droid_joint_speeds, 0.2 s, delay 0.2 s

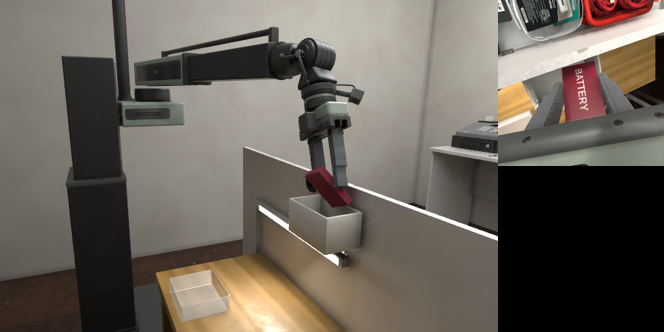R joints 78 377 -8 -70 105, 225 -971 313, -5 -37 -93, -1 -93 37, 51. Torso joints 806. Camera -183 -1506 484, 40 89 -21, 92 -40 1

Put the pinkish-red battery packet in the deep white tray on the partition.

[-0.01, -0.010, -0.04, 0.04, 0.02, 0.59, -0.101]
